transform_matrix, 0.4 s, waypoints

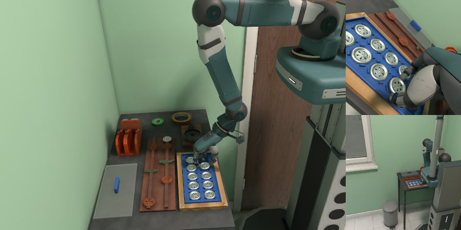R 412 56 851, 2 2 -100, 100 9 2, 21, tips 15 21 124, 15 70 126, 6 44 66. Base. Camera 510 860 1550, 1 -86 -51, -100 3 -6
matrix: -0.088 0.996 0.015 0.412 0.996 0.087 0.021 0.056 0.019 0.017 -1.000 0.851; gripper: 0.021; thumb: 0.015 0.021 0.124; index: 0.015 0.070 0.126; middle: 0.006 0.044 0.066
base: 0.000 0.000 0.000

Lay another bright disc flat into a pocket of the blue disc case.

matrix: -0.083 0.996 0.015 0.412 0.996 0.083 0.020 0.053 0.019 0.016 -1.000 0.868; gripper: 0.034; thumb: 0.015 0.012 0.124; index: 0.015 0.079 0.125; middle: 0.006 0.044 0.071
